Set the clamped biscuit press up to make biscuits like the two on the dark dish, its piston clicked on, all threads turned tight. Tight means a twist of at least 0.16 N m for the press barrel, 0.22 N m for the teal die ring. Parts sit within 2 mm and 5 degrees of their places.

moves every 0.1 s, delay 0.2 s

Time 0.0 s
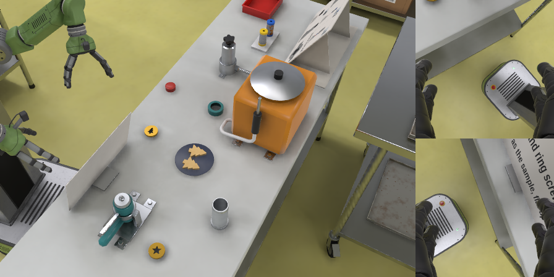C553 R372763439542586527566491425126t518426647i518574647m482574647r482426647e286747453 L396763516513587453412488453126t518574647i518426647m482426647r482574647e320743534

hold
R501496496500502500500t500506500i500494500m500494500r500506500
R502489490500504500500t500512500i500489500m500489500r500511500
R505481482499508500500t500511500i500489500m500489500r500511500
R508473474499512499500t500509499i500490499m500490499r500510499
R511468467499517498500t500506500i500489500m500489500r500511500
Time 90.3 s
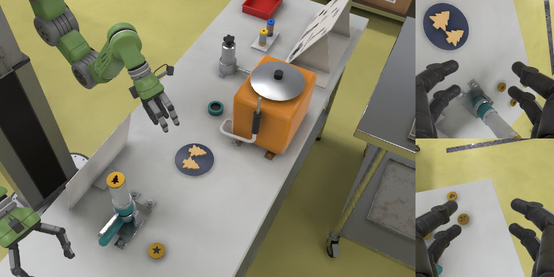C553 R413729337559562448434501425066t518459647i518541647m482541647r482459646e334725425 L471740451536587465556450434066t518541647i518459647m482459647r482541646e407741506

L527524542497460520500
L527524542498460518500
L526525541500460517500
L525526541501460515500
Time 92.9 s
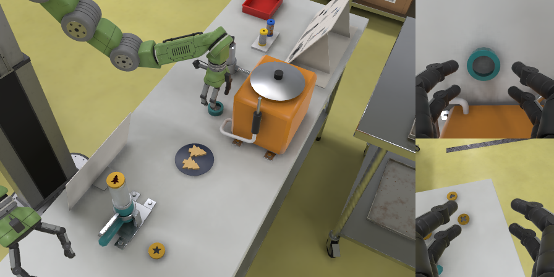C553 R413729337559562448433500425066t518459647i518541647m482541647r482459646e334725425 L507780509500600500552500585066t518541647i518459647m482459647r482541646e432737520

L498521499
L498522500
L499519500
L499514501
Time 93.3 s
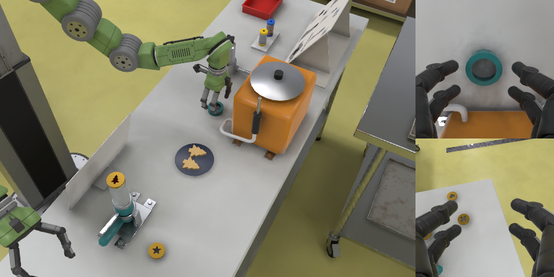C553 R413729337559562448433500425066t518459647i518541647m482541647r482459646e334725425 L507787509500600500552500585066t518541647i518459647m482459647r482541646e431738520

L498508500
L498503500
hold
hold
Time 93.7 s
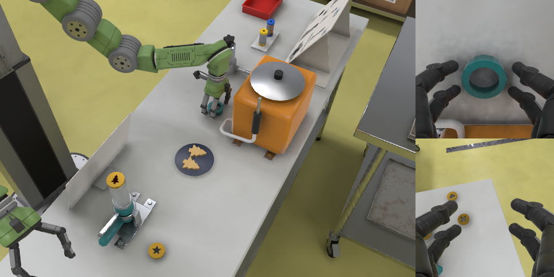C553 R413729337559562448433500425066t518459647i518541647m482541647r482459646e334725425 L507793509500600500552500585066t518541647i518459647m482459647r482541646e430739520

Lt500494500i500506500m500506500r500494500
Lt500489500i500511500m500511500r500489500
Lt500488500i500512500m500512500r500488500
Lt500496500i500504500m500504500r500496500
Lt500495499i500507499m500507499r500493499
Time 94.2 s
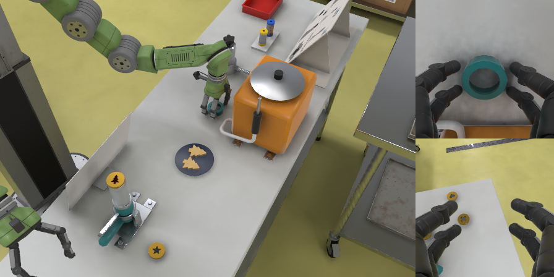C553 R413729337559562448433500425066t518459647i518541647m482541647r482459646e334725425 L507793509500600500552500585051t518533647i518466647m482466647r482534646e430739520

Lt500490498i500515497m500514497r500486497
Lt500485496i500522494m500521494r500479494
Lm500519495r500481495
L499494500500499500500
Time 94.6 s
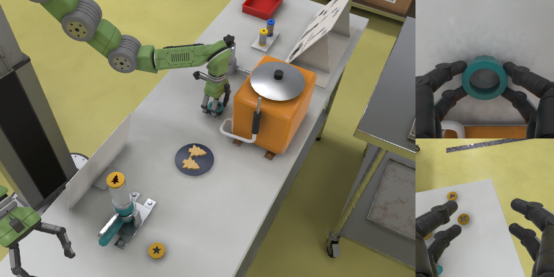C553 R413729337559562448433500425066t518459647i518541647m482541647r482459646e334725425 L507793509500600500552500585042t519529646i518471647m482472646r482528646e430739520

L499486500500498500500m500517495
L496476496500495499500
L491467489500491500500
L486462481500487500500
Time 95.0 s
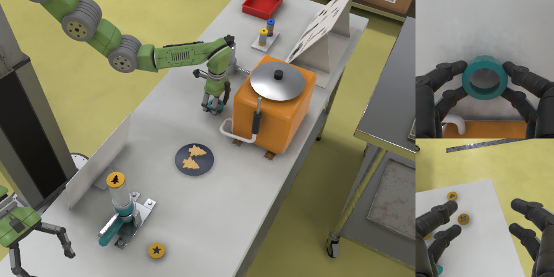C553 R413729337559562448433500425066t518459647i518541647m482541647r482459646e334725425 L506788508501600500549499587042t519529646i518471646m482472646r482528646e430739519

L482462473500483500500
L481468471500483501500
L484476475500486501500
L487482479500488501500
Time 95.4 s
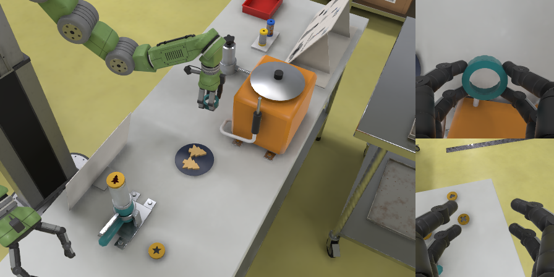C553 R413729337559562448433500425066t518459647i518541647m482541647r482459646e334725425 L500773498502600500528499596042t519529646i518471646m482472646r482528646e429738515

L487485482500489501500
L483482478499487501500
L478477470499482500500
L475474463500478500500
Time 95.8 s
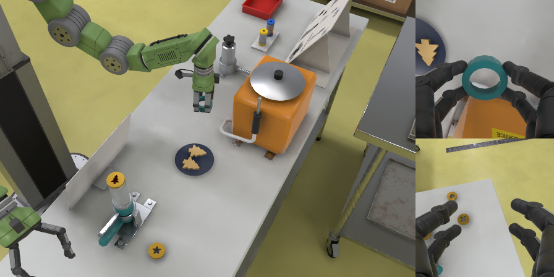C553 R413729337559562448433500425066t518459647i518541647m482541647r482459646e334725425 L494766489501600500510500599042t519529646i518471646m482472646r482528646e425731511

L474474460500477500500
L474475459500476500500
L474477460499475501500
L474478460499475501500
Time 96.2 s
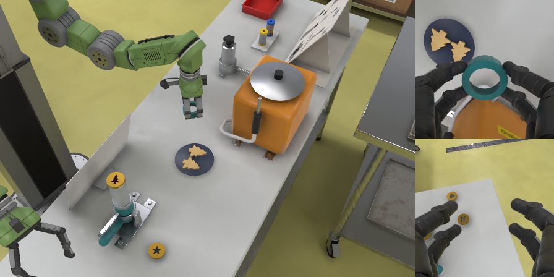C553 R413729337559562448433500425066t518459647i518541647m482541647r482459646e334725425 L483755472501600501477500597042t519529646i518471646m482472646r482528646e419721505

L473478460499475500500
L473478460499475500500
L473479459499475500500
L473480459500475500500
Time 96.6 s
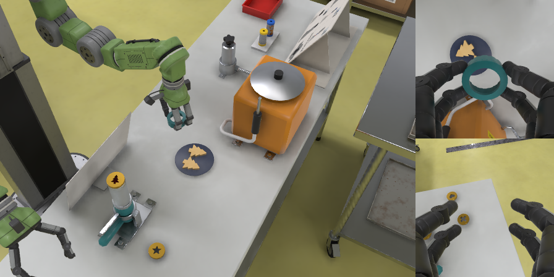C553 R413729337559562448433500425066t518459647i518541647m482541647r482459646e334725425 L472746455501600500443500582042t519529646i518471646m482472646r482528646e415712498

L472481459500475500500
L472482459499475500500
L473483459499476500500
Re501501499 L473483459499477500500e495481476
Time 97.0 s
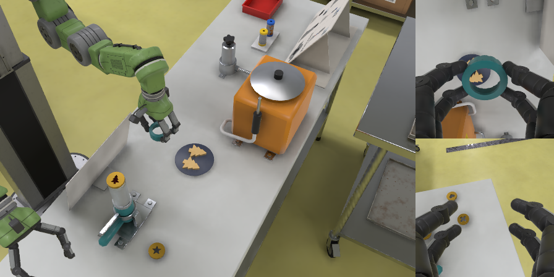C553 R413729337559562448433500425066t518459647i518541647m482541647r482459646e334725425 L461738436501600501417500555042t519529646i518471646m482472646r482528646e412704489

Re501502499 L472483459499478500500e494480475
L472485458498479500500e495486473
L472488458498480500500
L473491460499482500500
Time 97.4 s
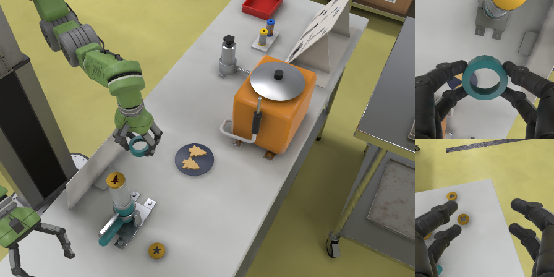C553 R413729337559562448433500425066t518459647i518541647m482541647r482459646e335726425 L449732418501600501403500525042t519529646i518471646m482472646r482528646e409696478

L475495463499485500500
L480501471499489500500
L488507483498492500500
L494508493498495500500
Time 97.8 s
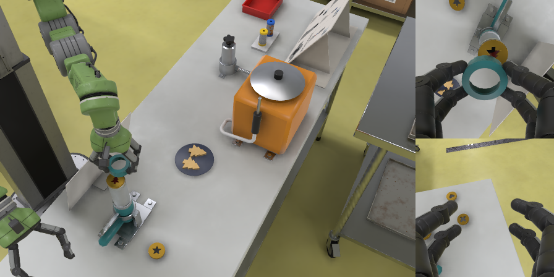C553 R413730336559562448433501425066t518459647i518541647m482541647r482459646e335726425 L439730401500600502400500503042t519529646i518471646m482472646r482528646e407694466

hold
hold
hold
hold
